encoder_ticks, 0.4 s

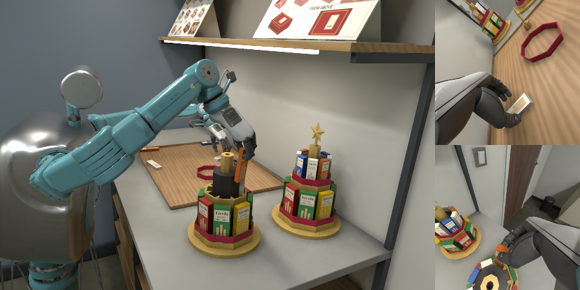R joints 149 53 -99 83 89 -97 104, 601 -353 295, 32 43 -84, 41 -86 -29, 10, tips 15 33 124, 21 57 125, 4 59 125. L joints 106 39 -82 48 108 -66 -57, 720 313 47, 16 10 -98, -52 86 0, 43, tips 15 -18 124, 21 -76 126, 4 -75 125. Torso joints 160. Base. Camera 337 -1081 568, 24 92 -32, 97 -24 3
3744,2649,916,2992,3059,949,3232,10,15,33,124,21,57,125,4,59,125,3256,2489,1117,2597,3274,1300,1400,43,15,-18,124,21,-76,126,4,-75,125,160,0,0,2048

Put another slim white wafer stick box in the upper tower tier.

3723,2687,903,3121,3006,965,3322,0,16,41,122,21,51,123,5,55,123,3222,2473,1129,2562,3276,1315,1360,43,15,-18,124,21,-76,126,4,-76,125,160,0,0,2048
